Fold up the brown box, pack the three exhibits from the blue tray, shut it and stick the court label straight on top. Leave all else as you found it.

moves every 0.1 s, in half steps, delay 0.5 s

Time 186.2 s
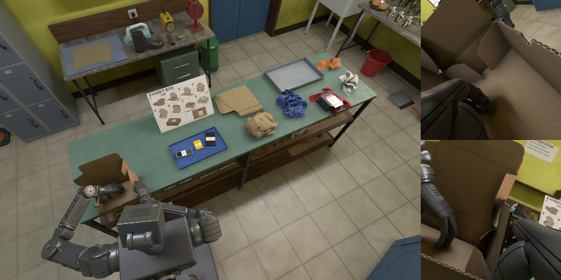C557 R382820364456587522472463589081t513489603i511602597m501592604r489590602l476588586e479818326 L347835366500600501415501447057t511499604i516436605m504424605r490423602l477422590e317779284

R512542498500462482500i501490502m503492502r501498500
R515542494492460484500i500489503m503491502r501498500
R512540496490470485500i500486504m504488503r501496501
R507536496489482488500i499483505m504484504r502494502
Ri499481506m505481505r503492503
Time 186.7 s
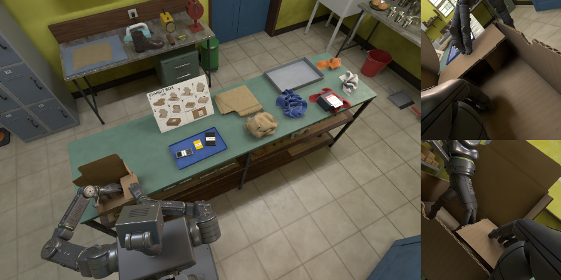C557 R379822363471592528445460573081t513489603i523586605m502593604r489592602l476588586e477814336 L347835366501600501415501447056t512498604i516434605m504423605r490423602l477422590e317779284

R500534496490494489500i498479506m505478505r503491503
Ri498478506m505476505r503490504
Ri498477506m505474504r503488504
Ri498476506m505473504
Ri498475506m505471504r504487504
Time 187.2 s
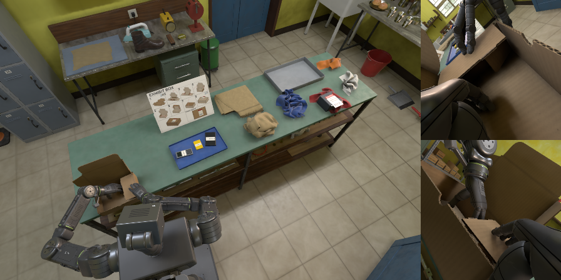C557 R382823363470592525429461559081t513489603i521595602m502600602r488595600l476588586e485812341 L347835366501600501415501447056t512499604i516435605m504424605r490423602l477422590e317779284

Ri497475506m504470504r504487504
Ri498475506m503469503r504486504
R504538495490492485500m503468503
R512538494488476481500i498477505m503468502r503486503
R521538493485460476500i498477505m503467502
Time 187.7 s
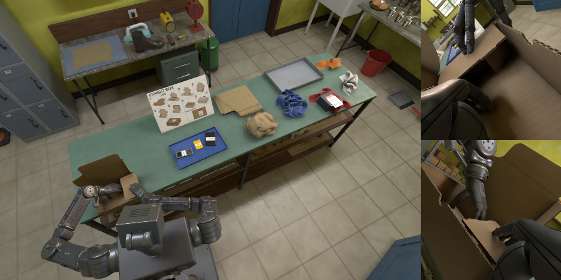C557 R382823362469592525429460558081t513489603i520594602m503598603r488594601l476588586e485812341 L347835366501600501415501447056t512499604i516435605m504424605r490423602l477422590e317779284

R525538496481448472500m503466501
R525538501481442467500i501476505m503465501
R522540507481440463500
R518542513483440462500m503464501r503488502
R514546518485438463500
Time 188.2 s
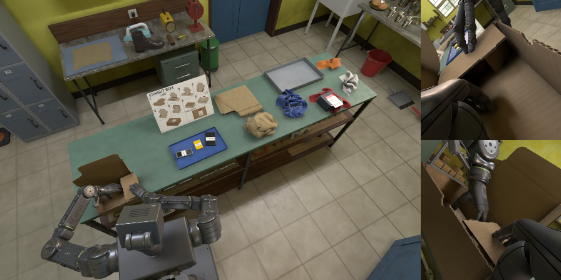C557 R382823362469592523424461553081t513490603i517591603m503595604r490591602l476588586e486811342 L347835366501600501415501447056t512498604i516435605m504424605r490423602l477422590e317779284

R511552521489436465500i503477505m504465500
R497504499499508503500t500502501i504475505m505463499r503489501l500498501e500510491 L497502504500500500500
Ri505476504
Rm504467498
R504512500r498505500 L502504499
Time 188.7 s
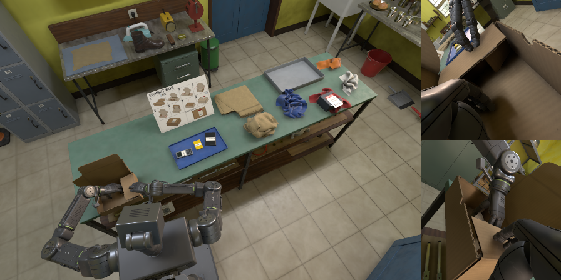C557 R385821364475596509405474519081t513490603i514588604m501594604r489588602l476588586e492798357 L347835366501600501415501447056t512498604i516435605m504424605r490423602l477422590e317779284

R507514501497502490500i501495500m500487497r497510499
Ri501500500m500491499
Ri501504500m500496500r499505499
R506516499i501507499m500499501
Ri501509499m499502502
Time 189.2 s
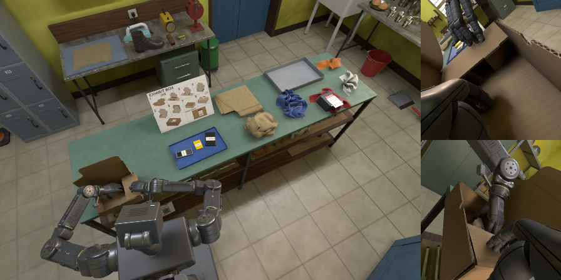C557 R384819364471595509406470518066t513492604i518571608m506569604r492577603l476586587e492797358 L346835366501600501415501447060t514497604i518425606m504424605r490423602l477422590e317779284

Ri501510498m499504503
Ri500509498m499507503
Ri499506498m499510503
Ri498505498m499512502
Rm498513502
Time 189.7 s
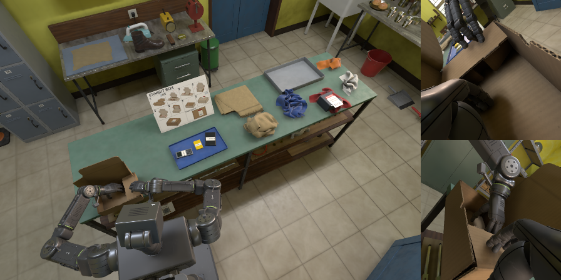C557 R384819364473596509406472518067t513492604i519575608m507568603r490587602l476586587e492796358 L347835366500600501415501447061t514497604i518425606m504424605r490423602l477422590e317779283

Rm498513501
Rm497510500
hold
Ri500504499m499500499
Ri500504499m500496500
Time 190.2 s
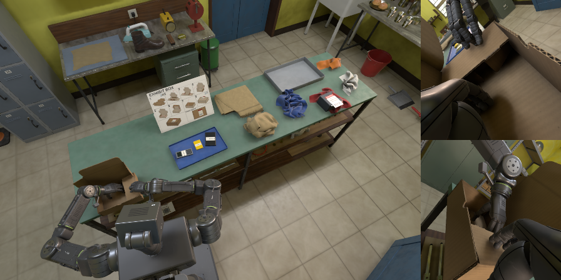C557 R385820364474596508405473518077t513492604i518583606m505580605r490587602l476586587e492796358 L347835366500600501415501447061t514498604i518424606m504424605r490423602l477422590e317779284

Ri500504499m501496500
Rm501497500
Rm501496500 Lt499496500i500502500m500503500r500503500l500502501
Ri500499500 L493490495t499490500i499506500m500505500
Rm501496500 L483472489t500479499i499512500m500509500r500504500l500503501
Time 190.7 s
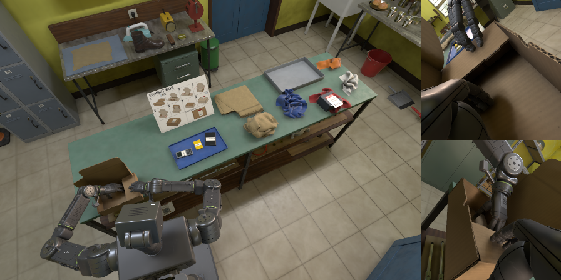C557 R385821364475596508405474518081t513492604i518586605m502591605r490587602l476586587e492796358 L347835366501600501415501447061t514498604i518424606m504424605r490423602l477422590e317779283

Rm501496500 L478444484t501471495i499517498m500510499l500503501
Rm500496501 L479422481t499503500i500499500m500501501r500503500l499501500
Rm500497501 L483410480t499513501l500501500
Ri500503499 L486406482t499511502i501497501m500502501r500508500l500504500
L485420483t500506501i500498500m499500500r500502500l500502500
L484440481497504499500t500501500i500501500m500502500
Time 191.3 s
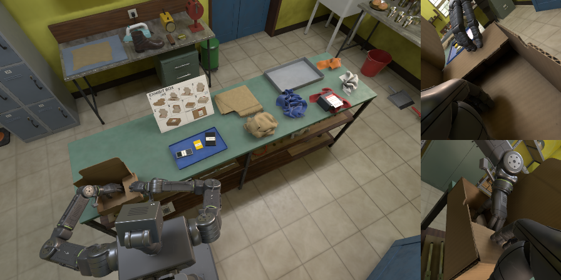C557 R385821365475596508405474519081t513492604i518586605m503588605r490587602l476586587e492796358 L345833366501600501415501447046t513488605i517430606m504429605r490426602l477424591e316778283

L474462475497508499500t500501500r499500500l500502500
L460478466498514501500m500502500r500501500l500501500
Ri500501499 L448490457498516501500t500498500r500504500l500504500
L442496453498518501500t500489499i500506499m500503499r500504500l500504500
L450502460500516500500t500497500i500503500r500503500l500503500
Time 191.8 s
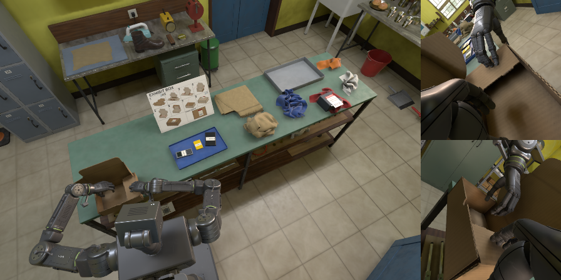C557 R385821365475596508405474519081t513492604i517585605m503587605r490587602l476586587e492796358 L341816362500600501415501447042t513488605i518433606m504433606r490432602l477429592e313770278

L464512469500512500500t500494499i500503499m500503499r500504500l500504500
Ri501503499 L479532481498508501500t500501500m500500501r500501500l500501500
Ri501504499 L490552489t500498500i500502500m500500501r500503500l500503500
L498564496t501490498i500506499m500502499
L501564497t500499500i500502500m500503499
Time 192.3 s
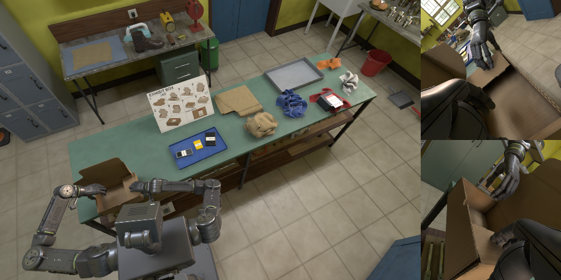C557 R385821365475596508405474518081t513492604i517585606m503587605r490587602l476586587e492796358 L332811355500600500411500455040t513486605i517433606m503434605r490434602l477432592e311765273

Ri500501500 L504546498501500502500t500494499i500503500m500503499
Ri500499500 Lt499505501i500499501m500501501
L504508498
hold
hold
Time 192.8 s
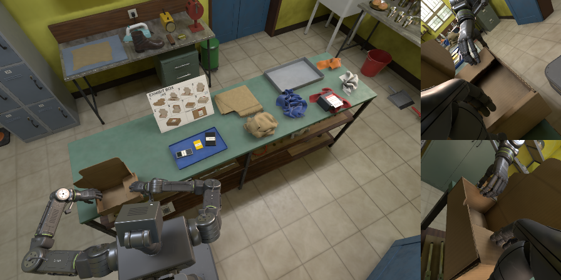C557 R385821365475596508405474519081t513492604i518587605m503587605r490587602l476586587e492796358 L326818351501600500408500460030t513480604i517438605m504437605r490438602l477436592e311766272

hold
hold
hold
L504498500
Rm500498500
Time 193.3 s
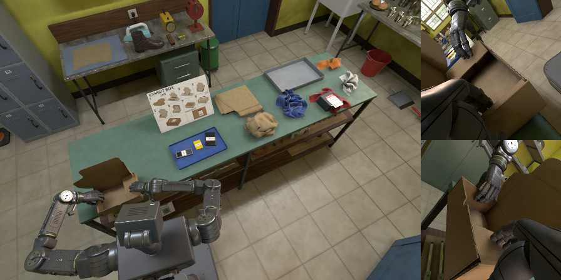C557 R385821365475596508405474518081t513492604i518587605m503587605r490587602l476586587e492796358 L326825351500600500408500460030t512481604i517439605m504439605r490439602l477437592e312768272

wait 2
Rt500503501i500498501m500497501l500501499 Lt500499500i500501500m500502500r500501500l500501500
Rt500504501i500497501m500498501r500496500l500497502 Lt500495500i500505500m500505500r500505500l500505500
Rt500513503i499492502m500496501 Lm500505500
Rt500524502i499487502m500492500 Lt500496500i500505500m500505500r500505500l500505500
Rt501535500i499481502m500489501 Lt500496500i500505500m500506500r500505500l500505500
Rt501529498m500491500 Li500505500m500506500r500505500l500505500
Rt501517497i500488500m500494500r500495500l501496502 Lt500496500i500506500m500506500r500505500l500505500
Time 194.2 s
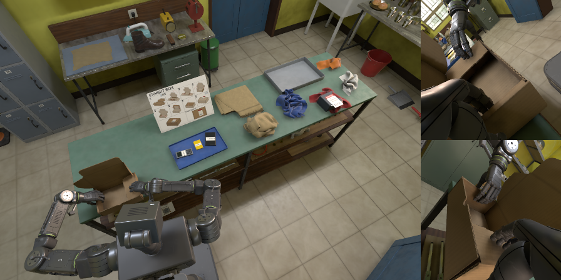C557 R385821364475596508405474518081t513493604i518586605m503587605r490587602l476586586e492796358 L327824351500600500408500460029t512481604i517440605m504440605r490439602l477437592e312769272

Rt502519492i500478496m500480498r500491500l501493503 Lt500496500i500506500m500505500r500505500l500505500
Rt502507496i500483497m500483499r500486500l500488503 L502498499t500496500m500501499r500504500l500504500
Rt502498498i500492498m500488499r500484500l500485502 Lt500496500m500500499
Rt502495500i500501500r500485500l500485500 Lt501494498i500504498m500503498r500506500l500506500
Rt501496500i500501500r500500499 Lt502486495i500509496m500506498r500503499l500506500
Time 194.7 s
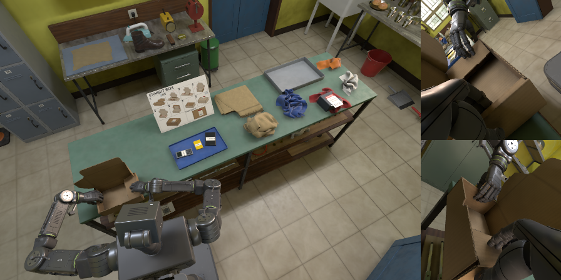C557 R385821364475596508405474518043t512521607i517574607m503579606r490583602l476583589e492796358 L327824351500600500408500460014t512475604i517448606m504448606r490448602l477446592e312769272

Rt501497500m500496500r500500499 Lt502481492i499513495m500508498r501505498
R500506500499494503500t501496500i500502500m500498500r500501499l500502501 Lt502481492m500506498r501506498l501502499
R491506500498486510500t500497500i500501500m500496500r500497500l500505501 Lt502481492m500506498r501504498l501503499
R483508502498478517500t500491500i500507500m500501500r500501500l500510500 Lt502483493i500510496
R481510503497476520500t500495500i500503500m500501500r500499500l500510499 Lt501485494i500509497m501505498l500502499
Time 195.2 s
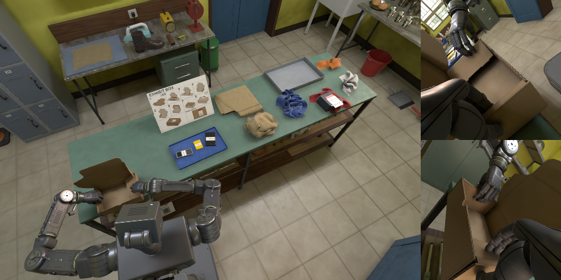C557 R384821364475596508405473518032t512520604i518562605m503568605r490569603l477563592e492796358 L327824351500600500408500460007t513471604i517452605m504451605r489452603l477452592e312769272

R481510503497476520500t500492500i500507500m500504500r500503500 Lt501487495i500507497m501503498r500502499
R484508504497476515500t500497500i500501500m499500500r500499500l500503500 Lt501488496i500506498m500502499r500501500
R488510504497476508500t501494500i500505500m500503500r500504500 Lt501489496i500505498l501500500
R492512506498474501500t501496500m500503500l500501500
R496510506499480498500 Lr500502499
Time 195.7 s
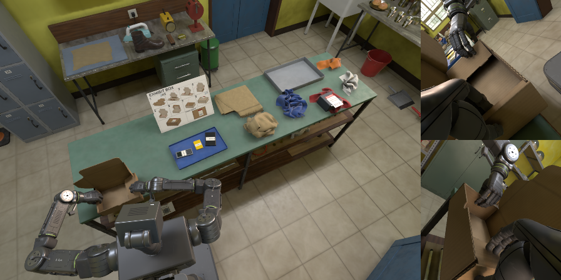C557 R382821365468595505406468510042t512513604i518566605m503569605r490569602l477568592e492795359 L327824351500600500408500461005t513471604i517454605m503453605r490453602l477454592e312769272

R500506504 Lt501487496
Rt500500501 Lt501485495i500506498m501503499
Rt500502501
Rt500502500m500501500
Rt500508500i500497500m500498500r500499500l500495500 Lt501487496
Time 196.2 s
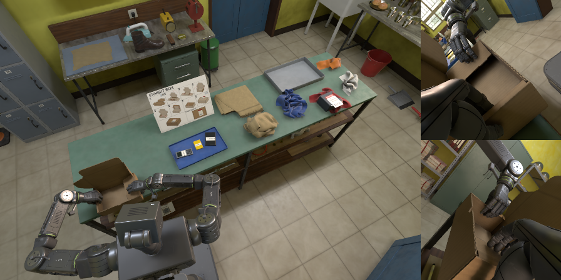C557 R379824365461592498408461495055t512504604i518571605m503573605r490572602l477574592e491790363 L327824351500600500408500460005t513472604i517454605m503453605r490453602l477453592e312769272

R500502500503496496500t500509500i500496500
R496512506504486487500m500497500r500498500 Lt500488496
R492522511506476477500i500497500m500497500 Lt500489496i500505498
R491528514507468470500t500507500i500497500m500497500l500499500 Lm500502499
R492526515507466465500t500507500i500497500m500497500r500498500l500498500
R496524513511470461500i500496500m500497500r500499500 Lt500488496
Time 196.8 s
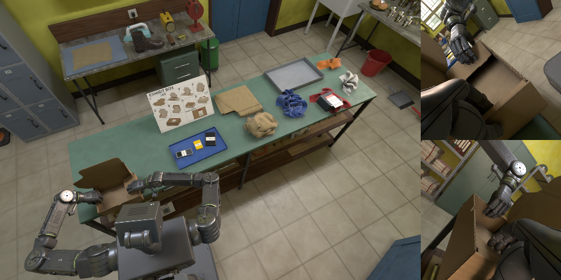C557 R379824366462592495408461490056t513505605i518572605m503575605r490573602l477573592e490788364 L327824351500600500408500460005t513471604i518453605m504453605r490453602l477453592e312769272

R497520511514476461500t500506499i500495500m500497500r500499500l500498500 Lt501486496m500503499
R500516509513484469500t500506499i500494500m500496500r500499500l500497500 Lt501486495i499506498
R504514507509490478500t500507499i500493499l500496500
R507512505505494488500t499508499i499493499m500496500r500499500 Lt500487496
R510510502t499509499i499493499m500496500r500498500l500497500 Lt500488496i499506498
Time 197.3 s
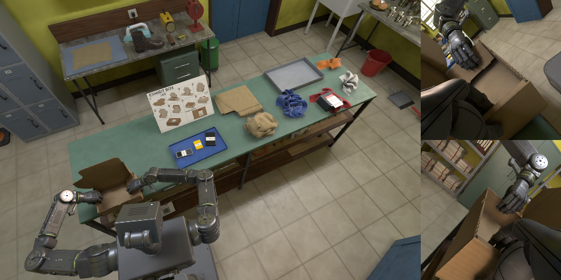C557 R378829368478597494406477473048t513510605i518569605m503571605r490571602l477569592e481783367 L327824351500600500408500460005t513472604i518454605m504453605r490453602l477453592e312769272

R511508503t500510498i500493499m500496499l500497500 Lt500489497i500505498
R511508503t500510498i500493499m500496499l500497500 Lt500490497m500502499
R511506503t501511498i500493499m500496499r500498500l500497500 Li500504499r500501500
R510504502i500491499m500496500l500497500 Lt500491497
R511504503t501511498i500489498m500495500r500498500
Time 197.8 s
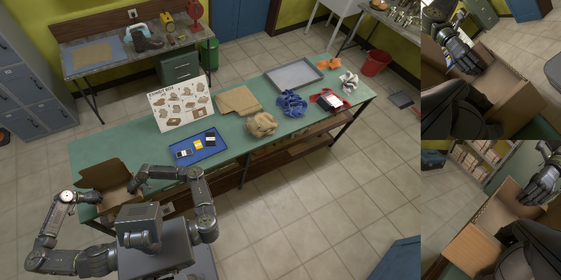C557 R378833370499600499408499461036t513516604i518563605m503566605r490570602l477564592e471778368 L327824351500600500408500460005t513471604i518453605m504453605r490453602l477453592e312768272

R510506502t501511497i499488497r500498500 Lt500492498r500502499
R510506502t501512497i499487497m500494499r500498500 Lt500493498
Rt501512497m500494498r500497500
Rt501513496i500486497 Lt500494498i500504498
Rt501514496m500493498r500497500
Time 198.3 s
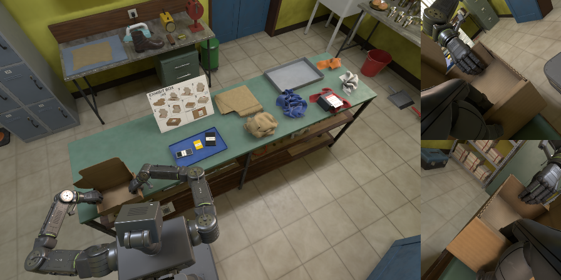C557 R380834371500600500408500460027t513522603i518561605m503562605r490567602l477560592e472778368 L327824351500600500408500460006t513471604i518453606m504453605r490453602l477453592e312769272

Rt502515495i500485496r500497500
Rt502516495i499484496r500497500 Lt500493497i499505498
Rt502517495m501492498r500497500 Lt500490497i499507498m500504498
Rt502518494i499483496r500497499l500499500 Lt500488496i499508497m500505498r501503499
Lt500486495i499509497
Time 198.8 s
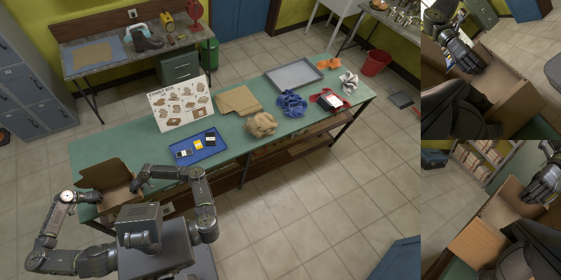C557 R380834371499600500408499460024t513524603i517561605m503562605r490564602l476559592e473778368 L327824351500600500408500460006t513471604i518452606m504452606r489453602l477453592e312769272

Rt502520492i500482495m500492497r500497499 Lm500506498
Rt503521492m500491497
Rt503522491i500481494 Lt500488496i500508497
Lt500489496m500505497
Lt500490497i500507498m500504498
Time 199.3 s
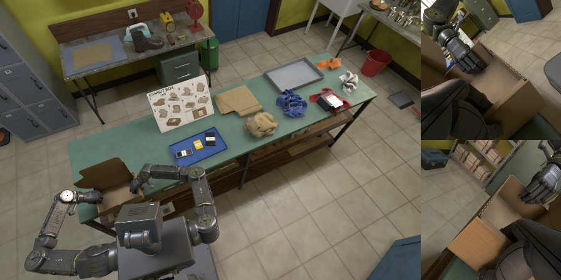C557 R381834371499600500408499460023t513524603i517560605m504561605r490561602l476559592e473778368 L327824351500600500408500461005t513470604i518452606m504452605r489452602l477453592e312769272

Rt502523491i499481494m500491497r500498500l500497500 Lt500491497i500506498
Li500505498
Rm500491498r500498500l500496500 Lt500491497r500502499
Lt500492497
Rt503521491i500485495m500494498r500498500l501497500 Lt500491497
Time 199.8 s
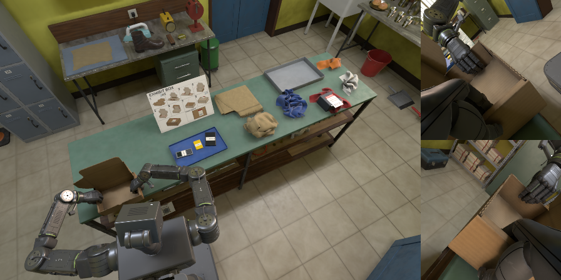C557 R381834372500600500408500460019t513526603i518557604m504558604r490559601l476558592e473778368 L327824351500600500408500461005t513470604i517453605m503453606r490453602l477453592e312769272

Lt500489497
Rt502520492i499487496m500495499r500498500l500498500 Lt501486495i499505498l499500500
Rr500498500l500498500 Lt501484495
Rt502520492i499487495l500498500 Lt501485495
Rt503521491i500485494m501494499r500498500l500497500 Ll500501500
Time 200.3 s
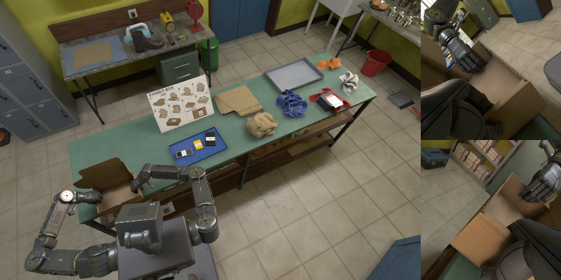C557 R381834372500600500408500461008t513530602i517551603m503552603r490557601l476554592e473778368 L327824351500600500408500460006t512472604i518453605m503453605r490453602l478453592e312769272

Rt503522490m501494498r500498500 Lt501487495
Rm501493498 Lt501488496
L504498500i500504499
Rm500494497r500498500l500498499
Lt501487496
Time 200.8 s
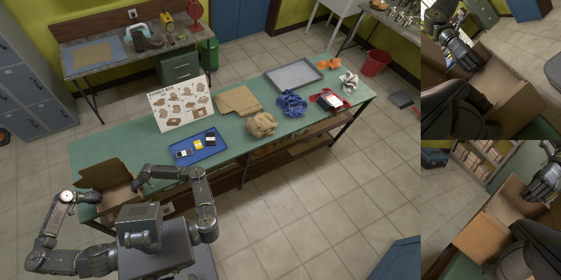C557 R381834372500600500408500461004t512532602i517549604m503550603r490554601l477551592e473778368 L327824351500600500408500460005t512471604i517454605m503454605r490453602l477453592e312768272

R512502505 L514498509
R530502523 L532498526
R548502541m500494497r500498500l501499500e533494508 L551498541t501489497e508520541
R561502552 L561498554i500503499e511524553
R565502556 L566498558r500501500
R565502556 L569498559t501490497
R565502556m500493497r500498499 L569498559i500502499
R566502558 L569498559t501491497m501502499
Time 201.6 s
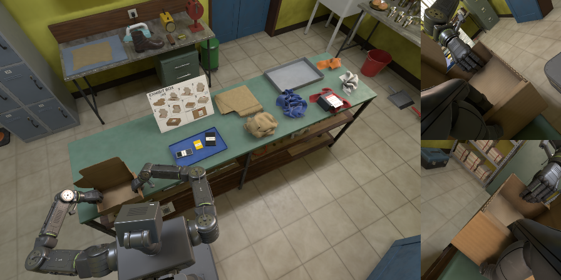C557 R383834373500600500408500460004t513532603i519548604m504549603r490551601l477549591e474778368 L328824352500600500408500460005t512472604i517454605m503454605r490454602l477454592e312769273

R562502556 L565498556
R557502549 L558498551l500501500
R542502534 L544498538t501487496i500503499r500501499
R526502520 Lt501484495i500504499m500503499
L513498507l500501500
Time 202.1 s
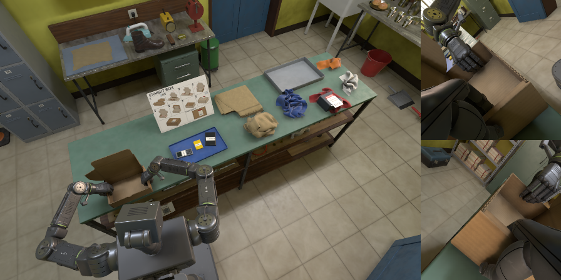C557 R395834385500600500408500460004t513532603i519548604m504549603r490550601l478549592e484777370 L341824364500600499408500460006t512472605i517454605m503454605r490454602l477454592e316775284

Lm500503498
Rt503522490m500493496 Lt501486495r500501500l501502499
Lt501488496i500503499
Rt502519492i497490496 Lt501489497i500502499m500502499
R502504499t501513496i498493498m501495497r500499500
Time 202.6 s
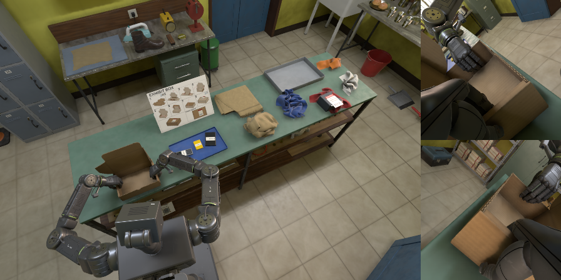C557 R406834394500600500408500460004t513532603i519548604m503548603r490549601l478549592e490777370 L352824374500600500408500460006t512472604i517454605m504454605r490454602l477454592e320779294

Rt501509498i498496499m501496498r501500500 Ll500501500
R502506499t501506498i500498499m501497498 Lt501488496
Rt500505498i500499499m500499499l499500500
R502504499t500504499m500499500r499501500
Rt500503500m500500501 Ll501502499
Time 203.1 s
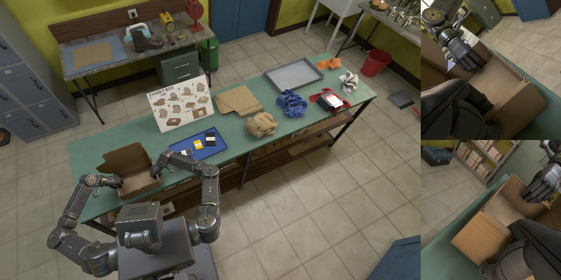C557 R406834395500600500408500460004t513531603i518548604m503548603r490549601l478549592e490777370 L352824374500600500408500460006t512472604i518454605m504454605r490454602l477455592e320779294

Rt500502500i500499500m500501501l501500500 Lt501487496i500503499
Rr500501501l500499500 Lm500503499
Rt500503499 Ll501501500
Rm500500501
Rl501499500
Rr500499500 Lt501488496l500502499
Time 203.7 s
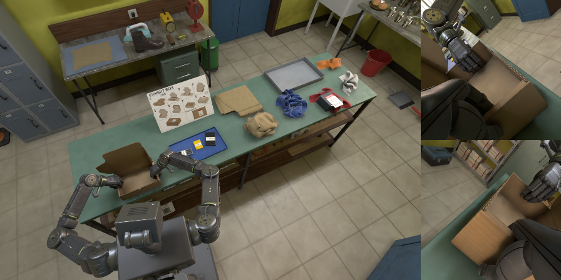C557 R406835395500600500408500460007t513530604i518549604m504549604r490550601l477549592e490777370 L352824374500600500408500460006t512472604i518453605m504454605r490454602l477455592e320779294

Rt500502500
Rt500501500i500501500m500500499r500501500l499500500 Lt501489496
Rt500499500m500501499l499501500
Rt500498500i500502500m500502500r500503500l500502500
Rt500498500i500503500m500503500r500503500l500502500 Lt501487496
Rt500497499i500504500m500504500r500504500l500504500 L502498499500500500500t501485495i499504498r500502499
Rt500494500i500508501m500505501r500505500l500509500
Ri500509501m500505501l500509500
Ri500509501 Li500505499m500504498
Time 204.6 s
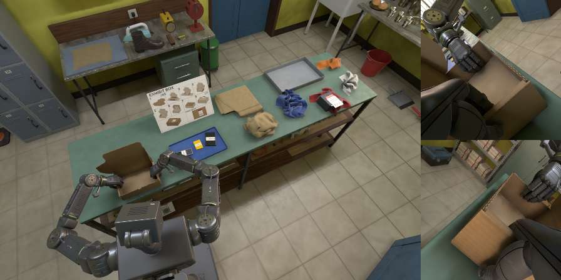C557 R406835395500600500408500461009t513528605i518549604m504550604r490552602l477549592e490777370 L352824374500600500408500460006t513472604i518454605m504454605r490454602l477455592e320779294

Ri500507501 Lt502484494
Ri500505501
Lt501485495
Lt501486495i500504498
Lt501488496m500503498
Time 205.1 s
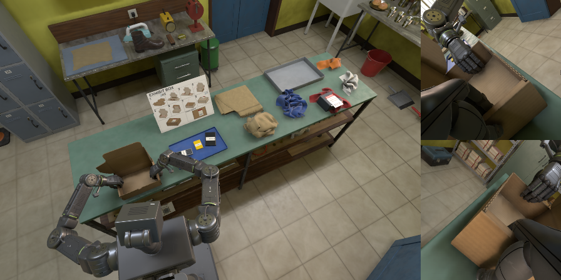C557 R406835395500600500408500461020t512522604i518555605m504556605r490557602l477557592e490777370 L352824374500600500408500461005t513471604i517453605m504453605r489454602l477455592e320779294

Ri500502500 Lt501489497i500503499r500501500
Lm500503499
R503496496t500498500i500503500m500502500r500502500l500502500 Lt501487496i499504499
R505472488 Lr501502499
R509444482t500497500i500504500m500504500r500503500l500503500e523470510 Lt501489496
R511416478t500497500i500501500r500503500l500503500 Lt500491497i500504499l501501500
R513406477t500497500m500503500r500503500l500503500 Lt500492497r500501500
R517418485496500506500t500497500m500503500r500503500l500503500
R521438493492502515500t500497500i500501500m500503500r500503500l500503500 Lt500492498i500503499m500502499
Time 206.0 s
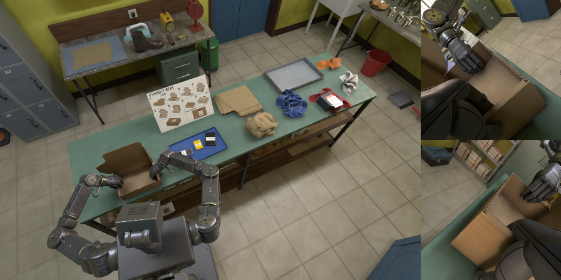C557 R406834394500600500408500461027t512520605i518562605m504558605r490559602l477561592e490777370 L352824374500600500408500461005t513471604i517453605m503453605r489453602l477455592e320779294

R532462506484502531500t500497500m500503500
R541480515481502541500 Lt500490497i500504498
R537500515483502538500i500501500r500501500l500501500 Lt500491497
R526514511490502525500 Lt500492498i500503499l500501500
R513524504
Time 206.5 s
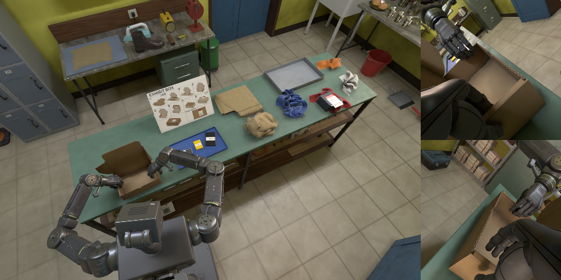C557 R408818391498600500408498461035t512516604i518564605m504563605r490564602l477565592e496770372 L352824374500600500408500461006t513472604i517453606m503453605r490454602l477455592e320779294

R504528500 L501500497t500490497i500504499m501503498r500502499
R501530497
R501526497 Lt500492497r500501499
R502524499 Ll500501499
Rm500498501 Lm500503499
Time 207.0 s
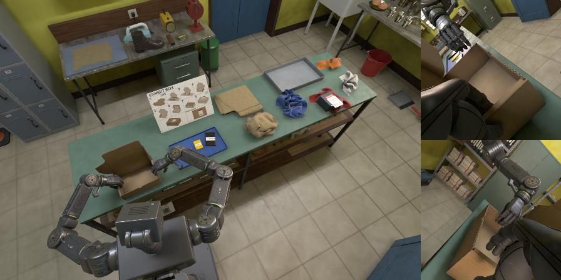C557 R414816393475596490411473463039t512514604i518565605m503566605r490566602l477567592e506776368 L352824374500600500408500461006t513471604i518453605m503453605r490454602l477455592e320779294

Ri500498500 Lt500489497i499505498
Ri500497500m500496500 Lt500487496i499506498m500504499
Ri500497500m500496500r500496500 Li499507497m500505498l501501500
Rm500496499r500495500
Rm500496499r500495500 Lt500490497i500507498
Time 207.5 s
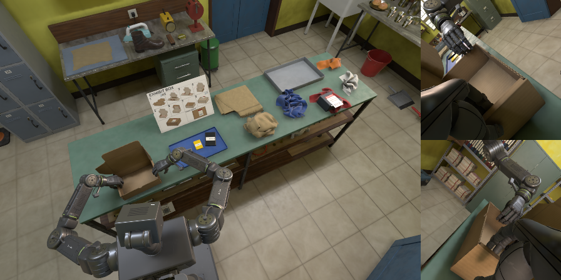C557 R414819393473596490411471464041t512514604i518567605m504568605r489566601l477567592e506779367 L352824374500600500408500461006t513471604i518453606m504453605r489454602l477456592e320779294

Ri500498500m500496499r500494500 Li500506498m500504498
R504494498i500498500m500496499 Lt500495499i500503499m500502499r500501500l500501500
R504484498r500494499e501486506 Lt500500499i499500500m500501500r500501500l499500500
R502472499m500496499 Lt500501500m500499500r500499500l500499500
R503466501r501494499 Lt500501500i500499500m500499500r500499500l500498500
R503464501 Li500501499m500500499l501500500
R501462502i500501500 Lt500501500i500500499m500500499r500500499l500499500
